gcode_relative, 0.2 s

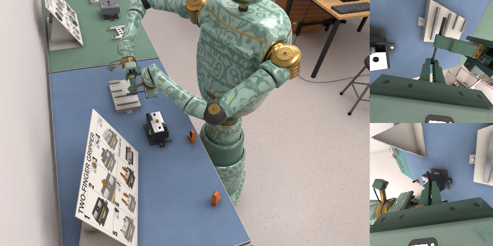R 410 -220 141, 29 77 -57, -19 -53 -82, 5. L 360 -197 138, -20 -53 -83, -28 -78 56, 8. Base. Camera 948 716 1040, -47 -52 -71, -78 62 7

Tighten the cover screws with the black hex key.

T1 G91 G1 X0.0 Y0.0 Z0.0 A0.0 B0.0 C0.0 S0.3
T2 G91 G1 X0.0 Y0.0 Z0.0 A0.0 B0.0 C0.0 S0.3
